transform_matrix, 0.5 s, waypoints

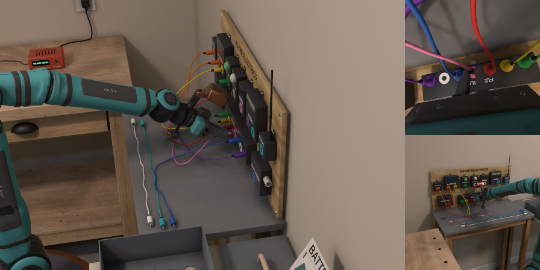R 681 280 68, 82 17 -55, -21 98 0, 13. Camera 698 -1391 1088, -4 85 -52, 100 3 -3
matrix: -0.538 -0.207 0.817 0.681 -0.113 0.978 0.173 0.280 -0.835 0.000 -0.550 0.068; gripper: 0.013

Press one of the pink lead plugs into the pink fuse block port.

matrix: -0.522 -0.207 0.827 0.699 -0.112 0.978 0.175 0.285 -0.845 -0.001 -0.534 0.068; gripper: 0.000
